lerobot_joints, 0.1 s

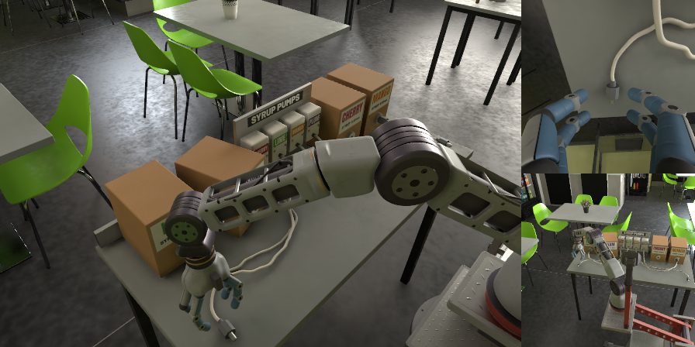R joints 45 53 62 8 71 135, 800 -470 89, 1 17 -99, -100 6 0, 56, tips 19 -36 146, 18 36 146, -18 36 147, -18 -36 147. Torso joints 383. Camera 1042 -80 836, -54 -55 -64, -71 71 -1
{"j1.pos": 45.4, "j2.pos": 53.3, "j3.pos": 62.4, "j4.pos": 7.6, "j5.pos": 71.1, "j6.pos": 135.3, "grip.pos": 45, "thumb_x.pos": 18.6, "thumb_y.pos": -36.0, "thumb_z.pos": 146.5, "index_x.pos": 18.4, "index_y.pos": 36.2, "index_z.pos": 146.4, "middle_x.pos": -18.4, "middle_y.pos": 36.2, "middle_z.pos": 146.8, "ring_x.pos": -18.4, "ring_y.pos": -35.8, "ring_z.pos": 146.6, "t1.pos": 382.5}

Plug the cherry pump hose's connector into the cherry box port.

{"j1.pos": 45.8, "j2.pos": 53.8, "j3.pos": 64.2, "j4.pos": 7.8, "j5.pos": 68.9, "j6.pos": 135.5, "grip.pos": 37, "thumb_x.pos": 18.6, "thumb_y.pos": -29.4, "thumb_z.pos": 145.5, "index_x.pos": 18.4, "index_y.pos": 26.7, "index_z.pos": 144.9, "middle_x.pos": -18.4, "middle_y.pos": 26.6, "middle_z.pos": 145.3, "ring_x.pos": -18.4, "ring_y.pos": -26.2, "ring_z.pos": 145.1, "t1.pos": 382.5}
